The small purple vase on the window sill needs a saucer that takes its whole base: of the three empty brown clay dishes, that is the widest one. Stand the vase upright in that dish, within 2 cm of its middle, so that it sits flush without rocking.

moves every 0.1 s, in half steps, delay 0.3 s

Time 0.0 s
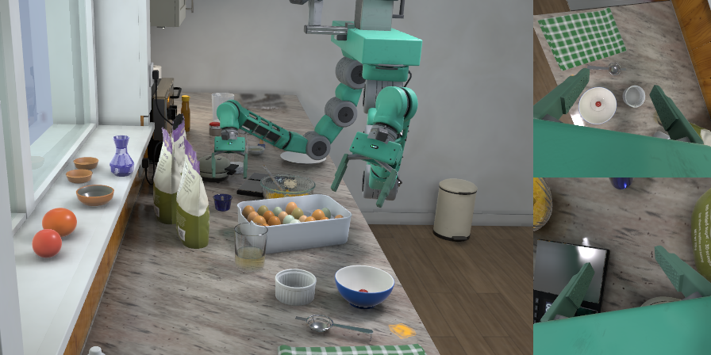C519 R469692805505587450401499488104e550672859 L553630597462579452414488549104e585651690

hold
R500496500 L500496500
R500488500e500488500 L500488500e500488500
R500476500e500474500 L500476500e500474500
R500464500e500460500 L500464500e500462502
R500454500e500456500 L500454500e500454500
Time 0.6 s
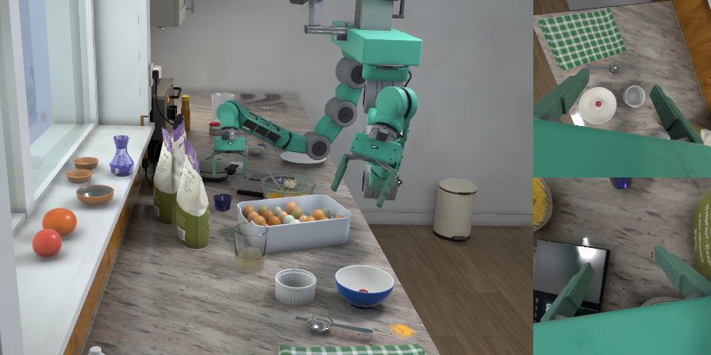C519 R469691805505587450401499488104e550672859 L553630597462579452414488549104e585650689

R500444500e496452499 L500444500e499448496
R498444500e496452499 L500444500e499448494
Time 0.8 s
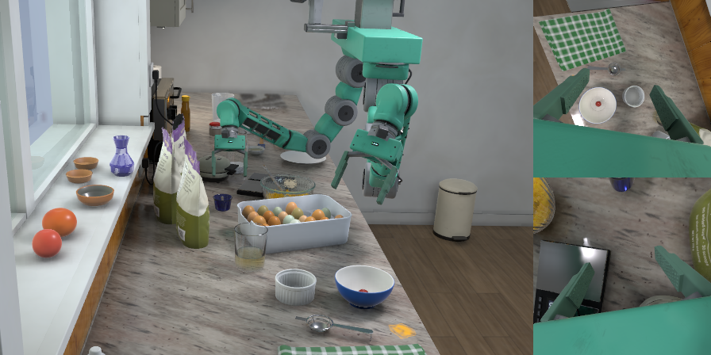C519 R469689805505587450401499488104e550670859 L553627597462579452414488549104e585649690

R500450500e498454500 L500450500e500452498
R500456500e500456500 L500458500e500456500
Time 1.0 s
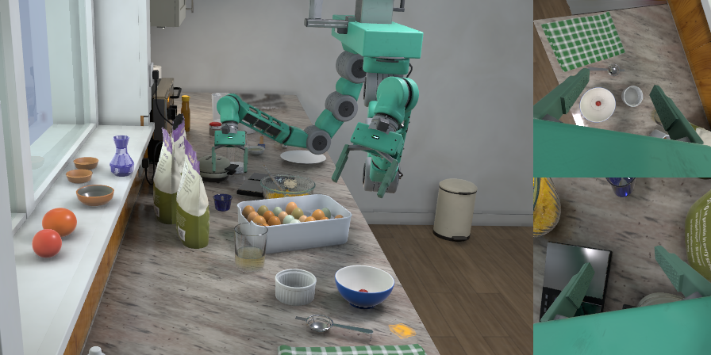C519 R469683805505587450401499488104e550663859 L553621597462579452414488549104e585641689

R500456500e500456500 L500458500e500456500
R500454500e500454500 L500454500e500456500
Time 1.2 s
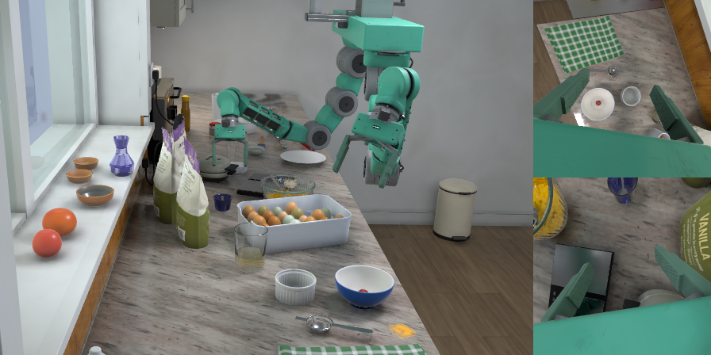C519 R469679805505587450401498488104e550660859 L553617597462579452414488549104e584639689

R500454500e500454500 L500454500e500454500
R500456500e500454500 L500456500e500454500
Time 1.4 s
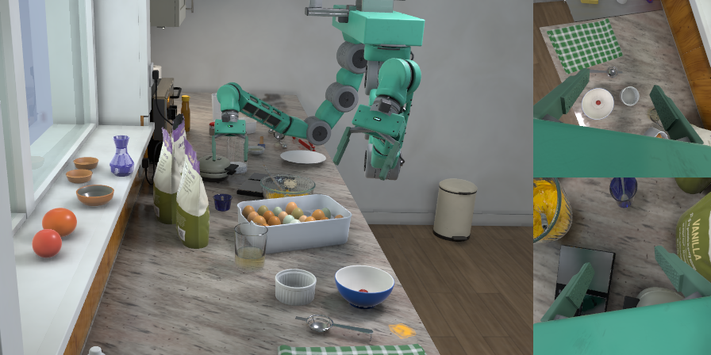C519 R469673805505587450401499488104e550654859 L553611597462579452414488549104e584632689

R500456500e500456500 L500456500e500456500
R500458500e502456500 L500458500e500456500
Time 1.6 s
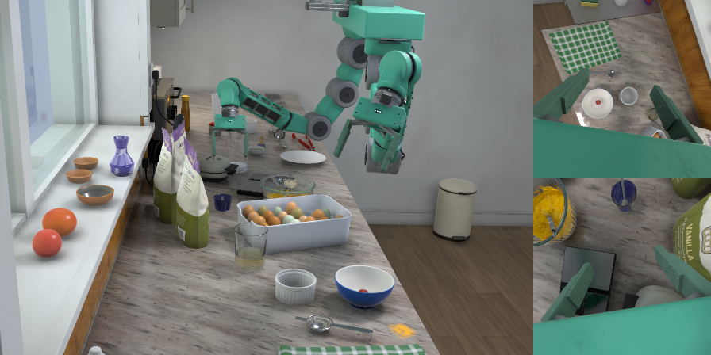C519 R469669805505587450401499488104e550651859 L553608597462579452414488549104e584630689

R500456500e500456500 L500456500e500456500
R500458500e500456500 L500456500e500456500
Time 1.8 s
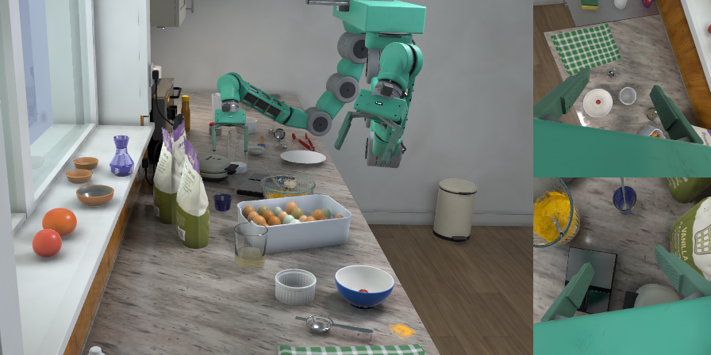C519 R469664805505587450401499488104e550644859 L553602597462579452414488549104e584623689

R500458500e500458500 L500456500e500456500
R500458500e500456500 L500456500e500456500
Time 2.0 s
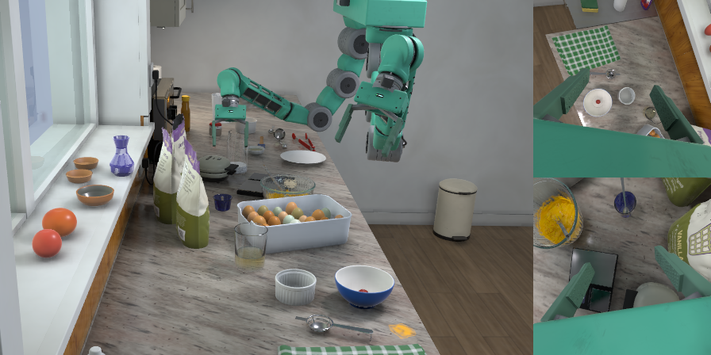C519 R469660805505587450401499488104e550642859 L553599597462579452414488549104e584621689

R500460500e502456500 L500462500e500460502
R500468500e504460501 L500470500e501466506
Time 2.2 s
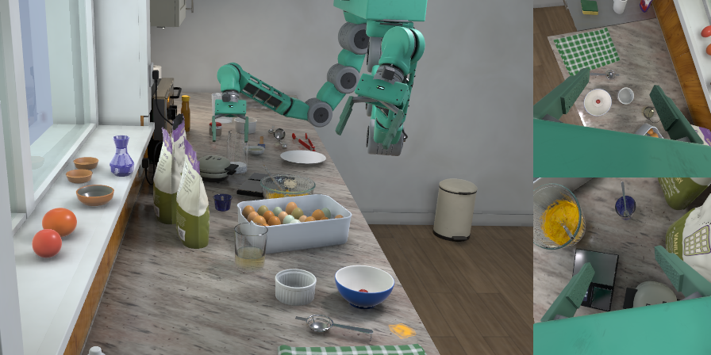C519 R469655805505587450401499488104e550636859 L553593597462579452414488549104e584614689

R502484500e504476501 L500486500e501480506
hold
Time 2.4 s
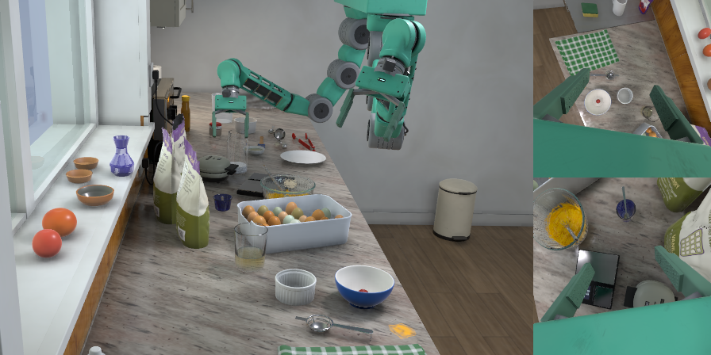C519 R469652805505587450401499488104e550633859 L553590597462579452414488549104e584612689

R500500500 L500500500
hold
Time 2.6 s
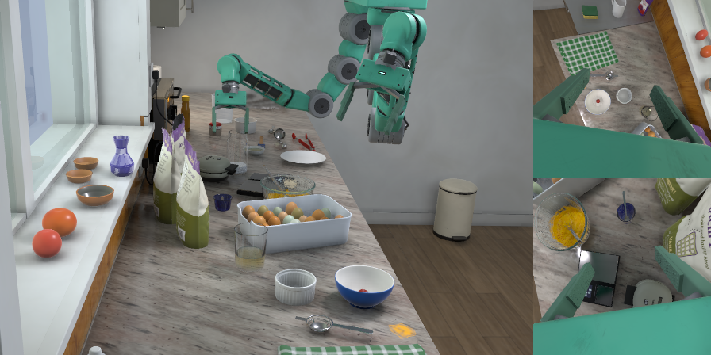C519 R469648805505587450401499488104e550629859 L553586597462579452414488549104e585608689

hold
hold
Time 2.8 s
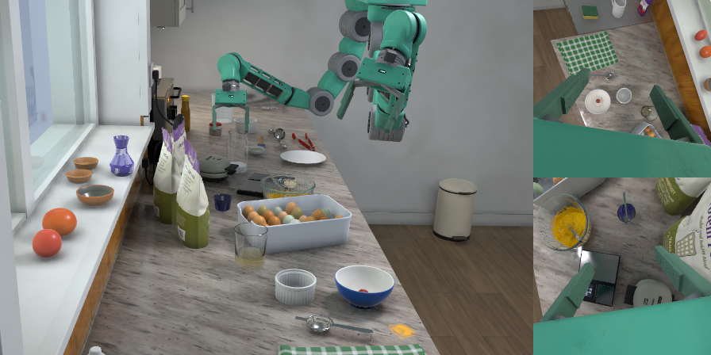C519 R469648805505587450401499488104e550628860 L553586597462579452414488549104e585607690

R500484500 L485504511500502498500
R500464500 L468512524501504496500
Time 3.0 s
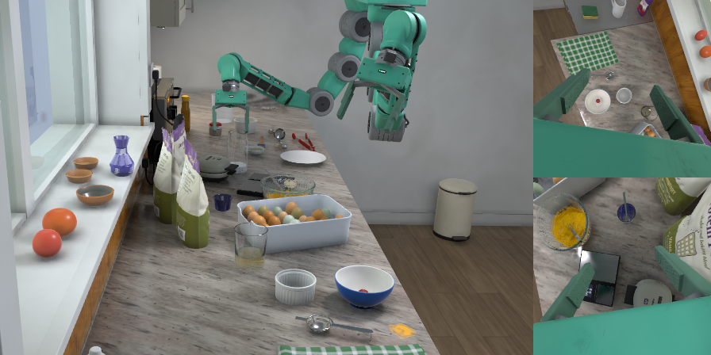C519 R469648805505587450401499488104e550628859 L553586597462579452414488549104e585607690

R498438502 L448524542501508494500
R500422502 L433530556504510493500
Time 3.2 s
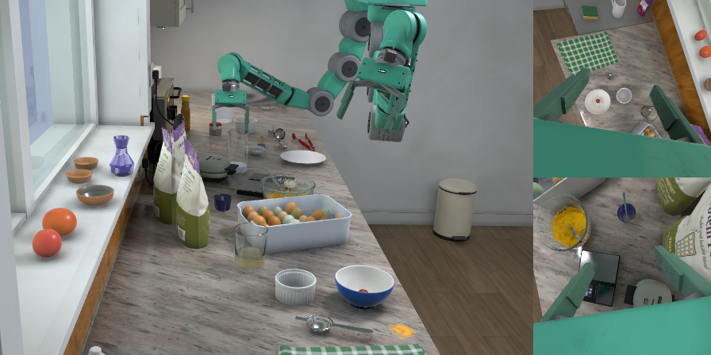C519 R469647805505587450401499488104e550628859 L552586598462579452414488549104e584607690

R500412500 L421534565504512491500
R498418498 L416534568504514491500
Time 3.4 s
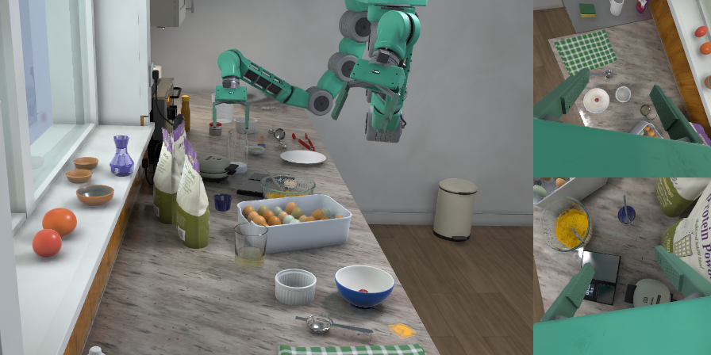C519 R469641805505587450401499488104e548627859 L547588601462580453415490551104e582609692

R500438498 L416538568504514491500
R500458500 L416538568504514491500
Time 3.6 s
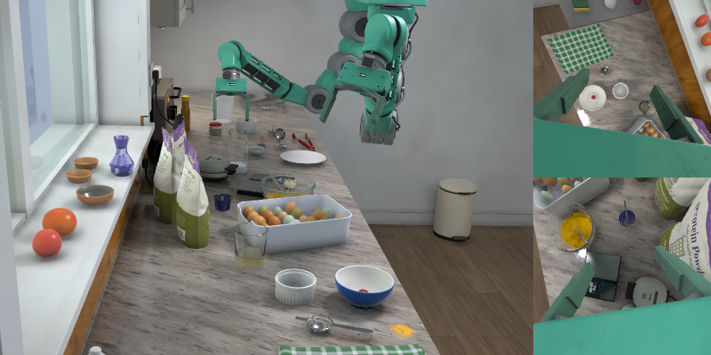C519 R469634805505587450401498488104e547626859 L542591606463581455416491554104e580611694

R502480500 L416538568504514491500
L414538570504514493500
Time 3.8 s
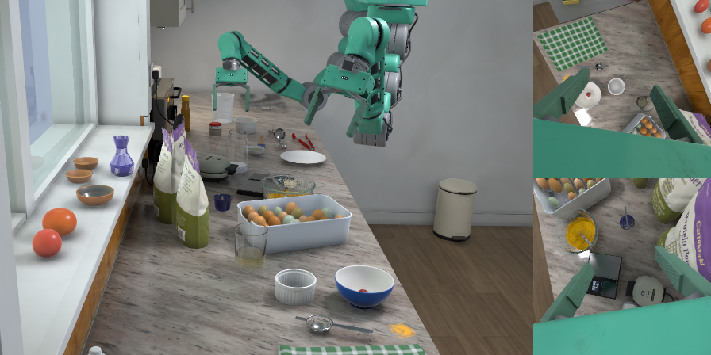C519 R468625805504587450401498488104e542621857 L531595615463583458419494558104e574614700

L414536568504514493500
L416536568506514493500
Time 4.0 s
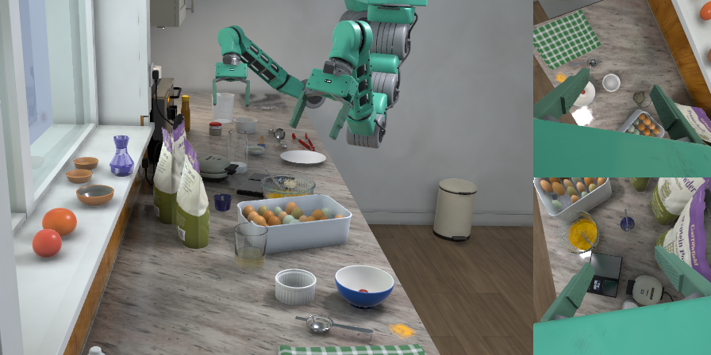C519 R469623805505587450401499488104e542620857 L525598620464585461421495561104e572615702

L416536568506516491500
L416536570504516493500
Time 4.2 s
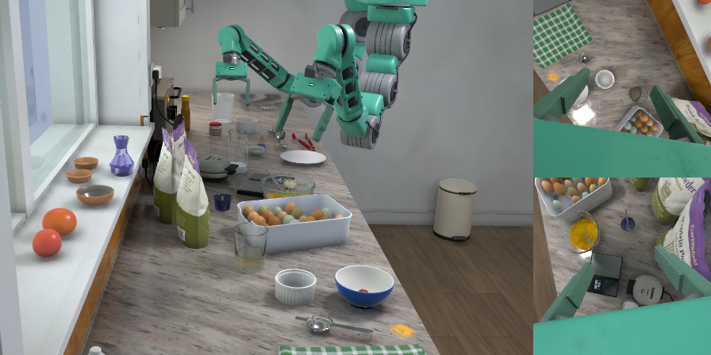C519 R469623805505587450401499488104e542619857 L514603629465586464425497566104e567618708

L416536568504514493500
L416538570504514493500
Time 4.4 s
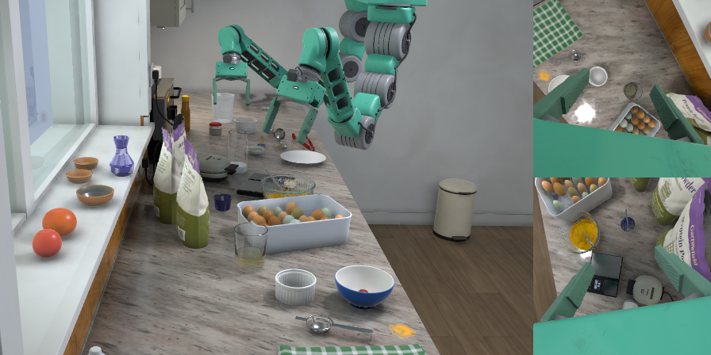C519 R469623805505587450401499488104e542619857 L505607636466588467428498570104e564619711

L416536568506514493500
L418536569506516493500
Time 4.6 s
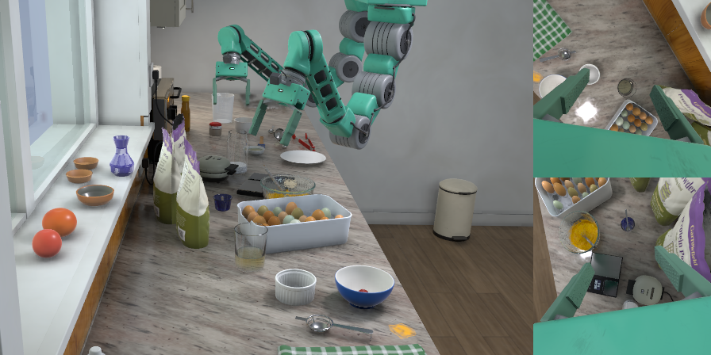C519 R469623805505587450401499488104e542619857 L496611643466589470432499573104e561619714

L423534564503514495500
L428530559503512495500
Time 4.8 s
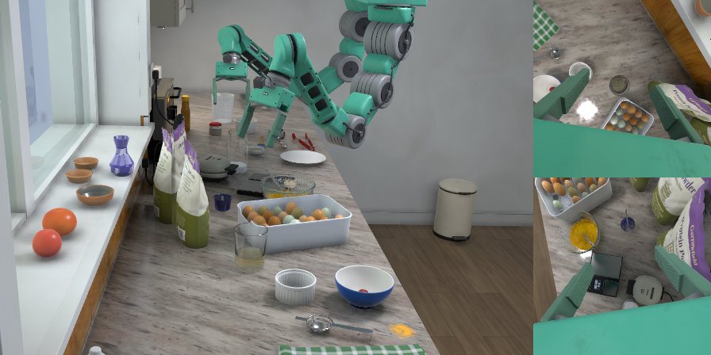C519 R469623805505587450401499488104e542619857 L490613648467590472435500576104e560620716

L446524544503510496500
L463516529502508498500
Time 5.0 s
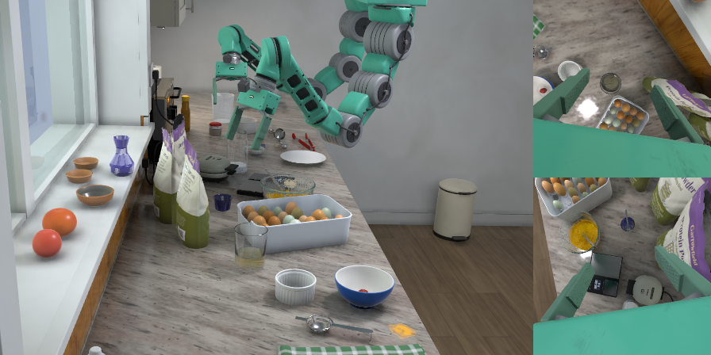C519 R469623805505587450401499488104e542619857 L482617655468592476439500579104e557619718

L483508515
hold
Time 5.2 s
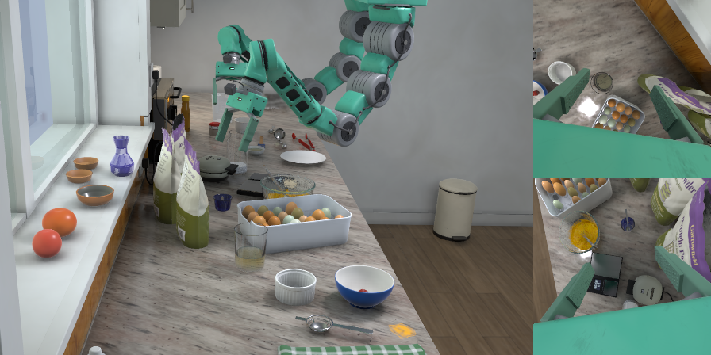C519 R469623805505587450401499488104e542619857 L474621661469593478443501582104e553619721

hold
hold
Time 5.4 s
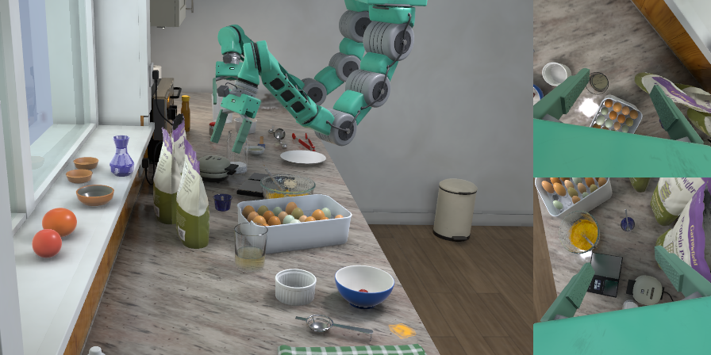C519 R469623805505587450401499488104e542619857 L471622663469593479444500583104e552619722

B500500499
B502504492
B506511478
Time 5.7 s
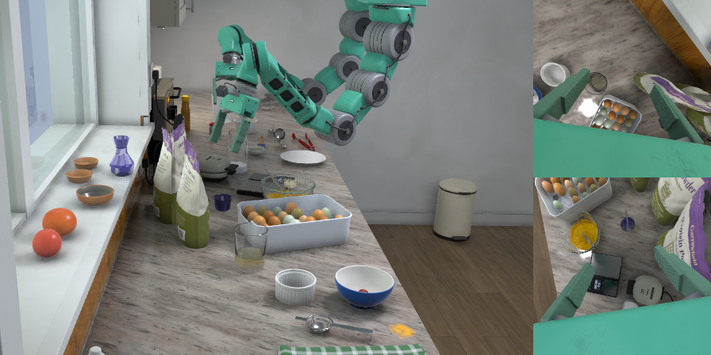C519 R469623805505587450401499488104e542619857 L471622663469593479444500583104e552619722

B511520461
B515526447
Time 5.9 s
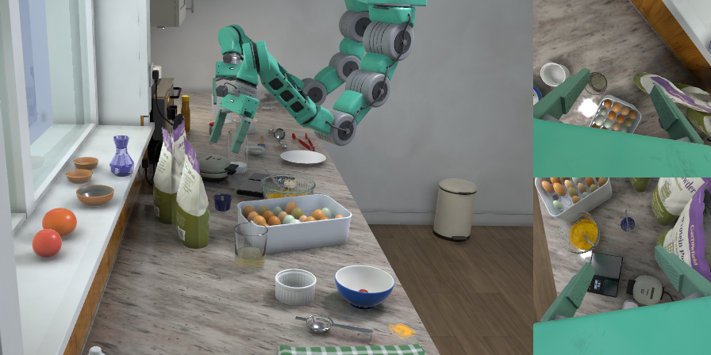C519 R469623805505587450401499489104e542619857 L470622664469593479445500583104e552619722

B518531436
B520534429
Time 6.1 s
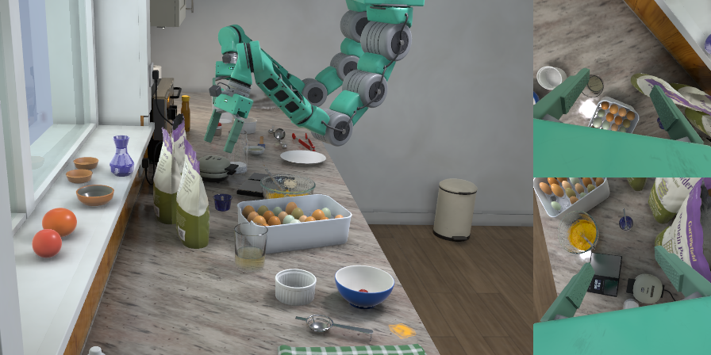C519 R467623808502587450400499494104e543619856 L461622666468593481449500586104e545619720

B521536427
B521535428
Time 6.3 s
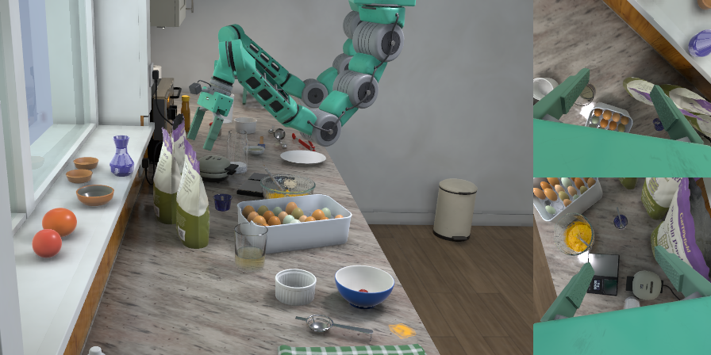C519 R465623811499587450400499500104e544619854 L450622670467593483455500589104e540619719

B519532434
B516526444
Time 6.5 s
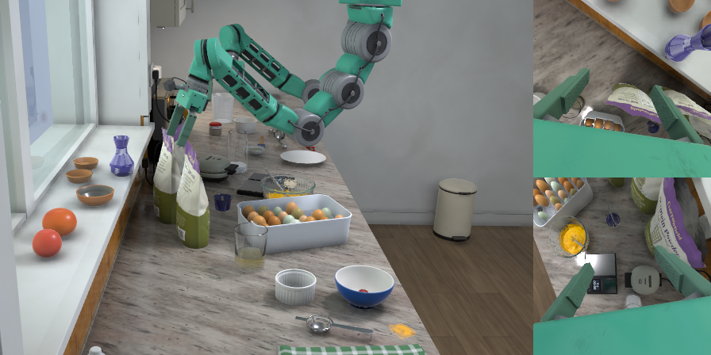C519 R461623817492586450401499513104e545619850 L428622679465593487467500594104e521619716

B512520457
B508513473
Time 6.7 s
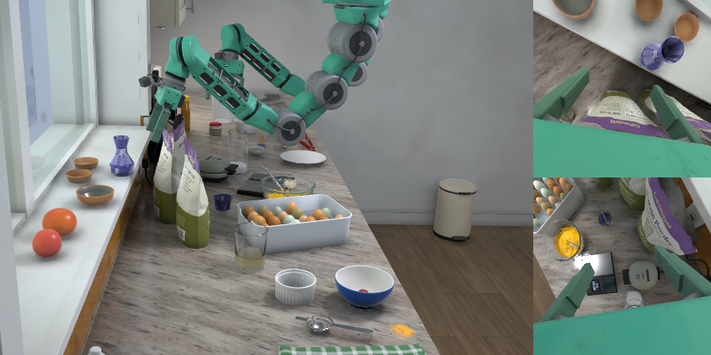C519 R459623821488586451402498521104e546619848 L416622686464593490474500597104e514619716

B503506489
hold
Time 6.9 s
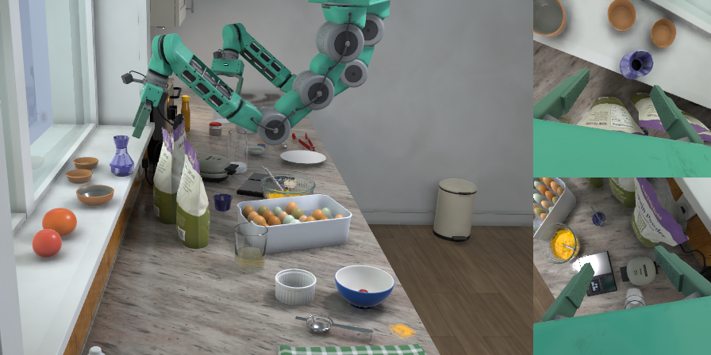C519 R458623826484586452404498529104e546619844 L402622696463593493483500598104e500619716

hold
hold
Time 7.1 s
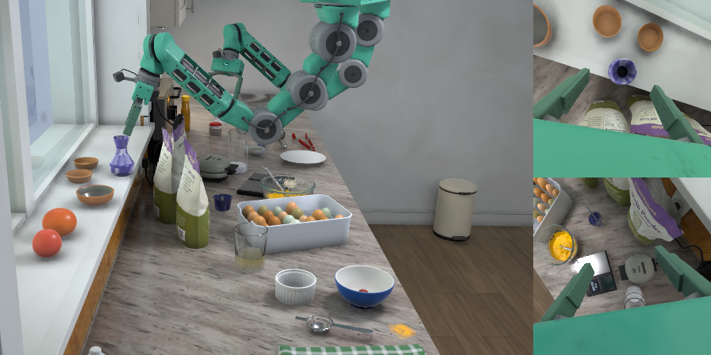C519 R457623828483586453405498532104e546619844 L399622698463593494485500599104e497619717

hold
hold
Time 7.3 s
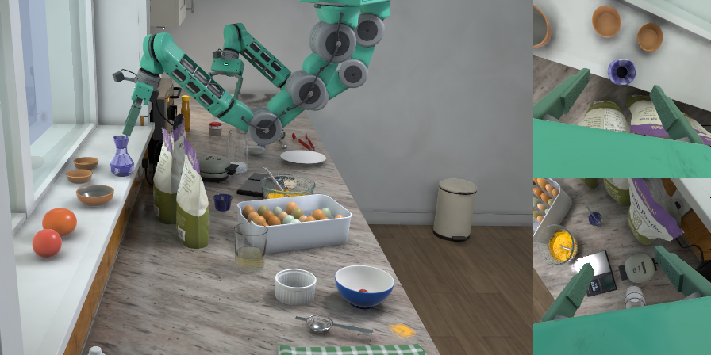C519 R457623827483587453405499531104e546619844 L400622698463593494485500599104e498619717

L492512498500500500490
L484528499500500500472
L478542497
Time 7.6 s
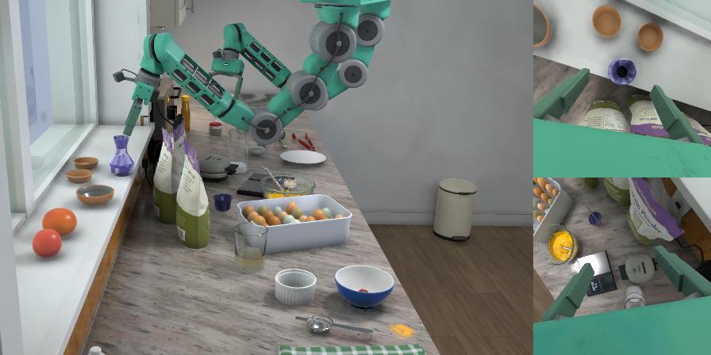C519 R457623827483587453405499531104e546619844 L400622698463593494485500599104e498619717

L476546497500500502463
L478542497
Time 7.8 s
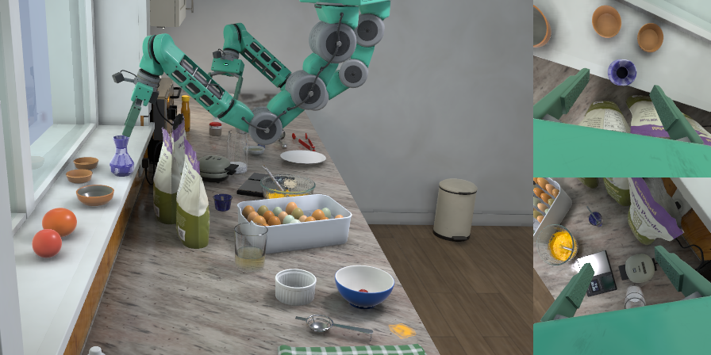C519 R457623827483587453405499531104e546619844 L398624698463593494485500599104e498619717

L484530499
L490516500
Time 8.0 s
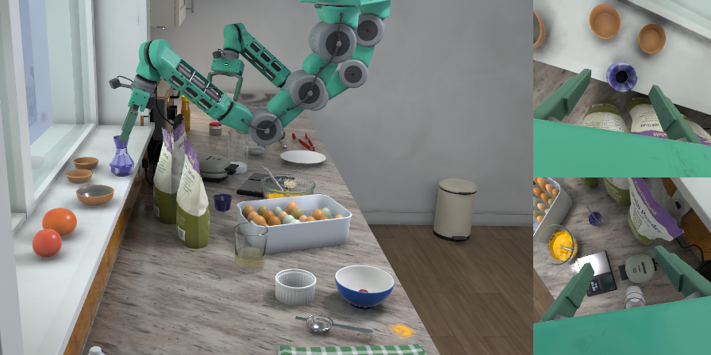C519 R457623827483587453405499531104e546619844 L396628698463593494485500599095e498619717

hold
L500500500500500500500
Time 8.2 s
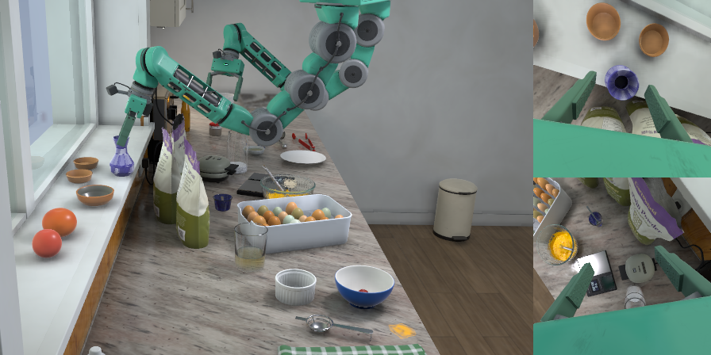C519 R457623827483587453405499531104e546619844 L394632697463593494485500599073e498620717

L500498500500500500471
hold
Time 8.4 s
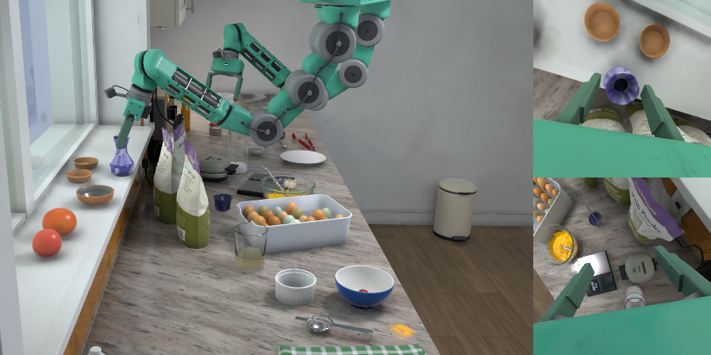C519 R457623827483587453405499531104e546619844 L393633697463593494485500599067e498620717

hold
hold
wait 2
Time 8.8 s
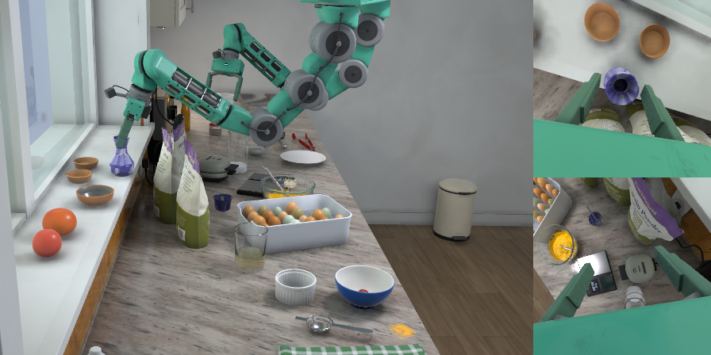C519 R457623827483587453405499531104e546619844 L393633697463593494485500599067e498620717

hold
hold
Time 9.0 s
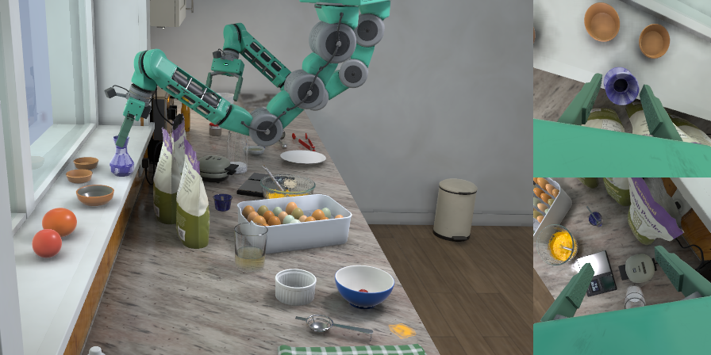C519 R457623827483587453405499531104e546619844 L393633697463593494485500599055e498620717

hold
hold
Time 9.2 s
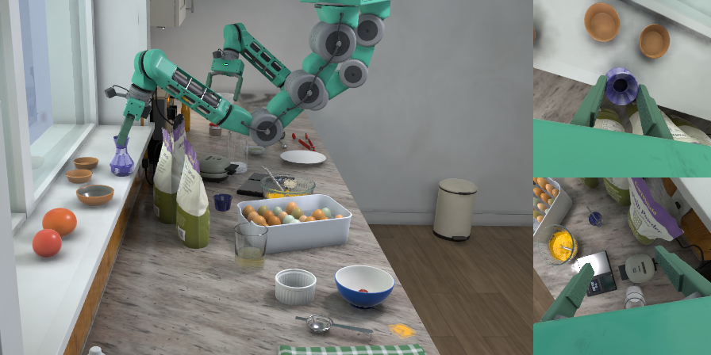C519 R457623827483587453405499531104e546619844 L393633697463593494485500599047e498620717

L500498498
L500484498
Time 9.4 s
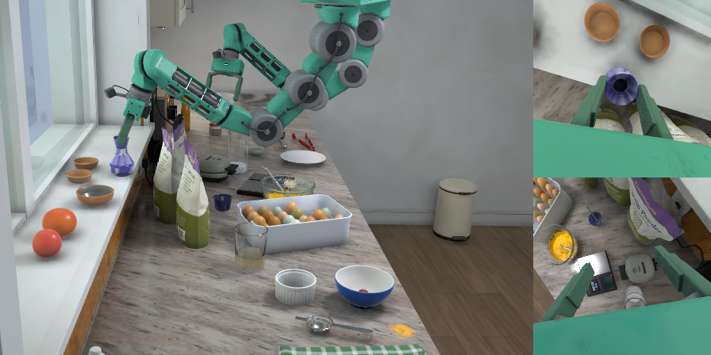C519 R457623827483587453405499531104e546619844 L393633697463593494485500599047e498620717

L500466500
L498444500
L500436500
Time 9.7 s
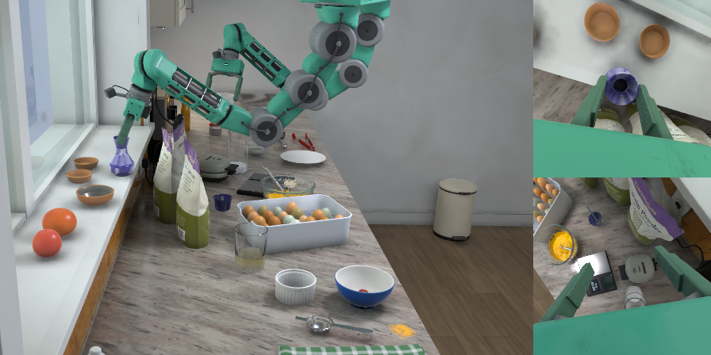C519 R457623827483587453405499531104e546619844 L393633697463593494485500599047e498620717

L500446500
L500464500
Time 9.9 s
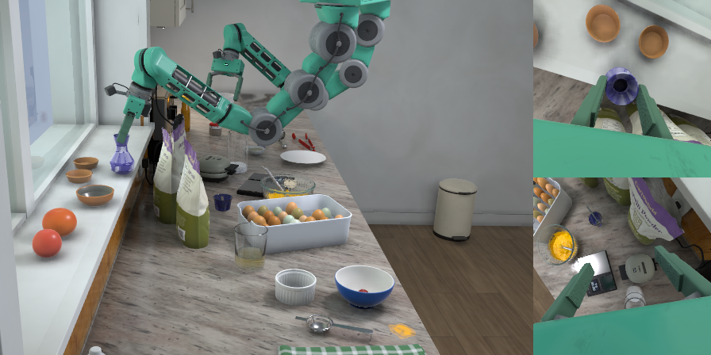C519 R457623827483587453405499531104e546619844 L393629697463593494485500599048e496618716

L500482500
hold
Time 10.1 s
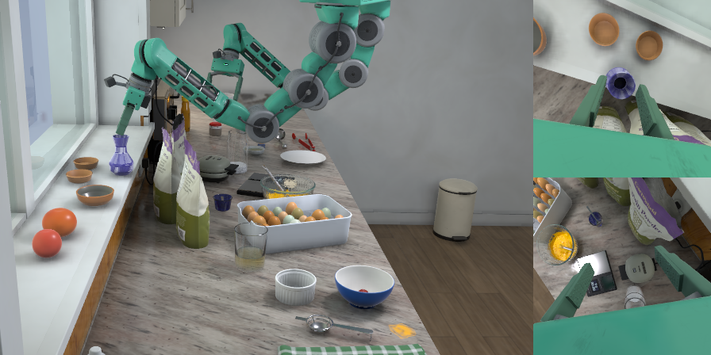C519 R457623827483587453405499531104e546619844 L393622697462592494485500599048e494616716

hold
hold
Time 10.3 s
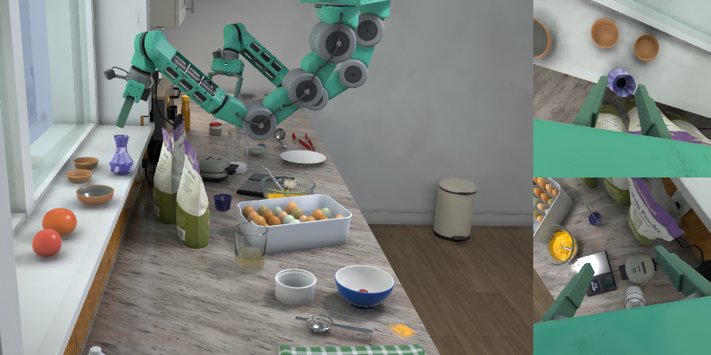C519 R457623827483587453405499531104e546619844 L393619697462592494485500599041e493615716

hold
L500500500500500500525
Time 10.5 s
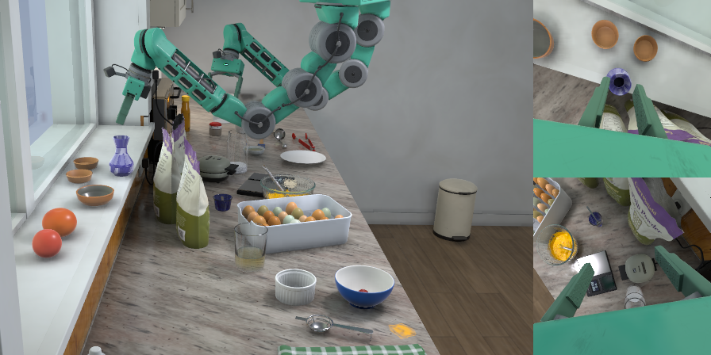C519 R457623827483587453405499531104e546619844 L393618697463593494485500599038e493615716

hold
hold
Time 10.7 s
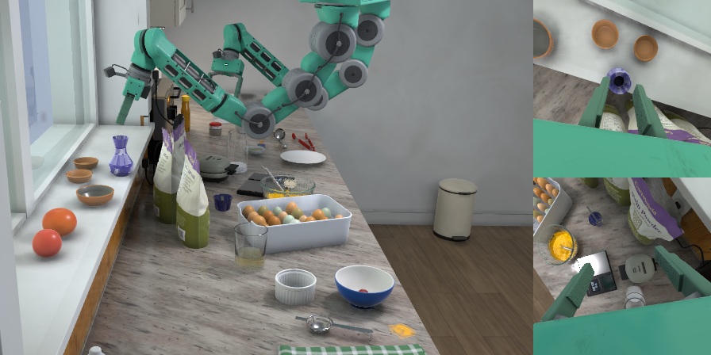C519 R457623827483587453405499531104e546619844 L393619697463593494485500599038e493615716

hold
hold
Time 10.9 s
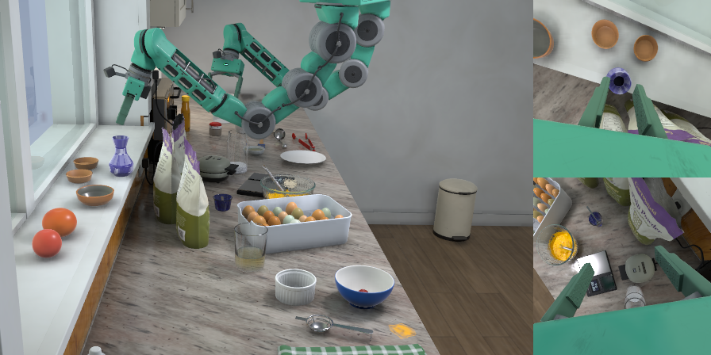C519 R457623827483587453405499531104e546619844 L393619697463593494485500599039e493615716

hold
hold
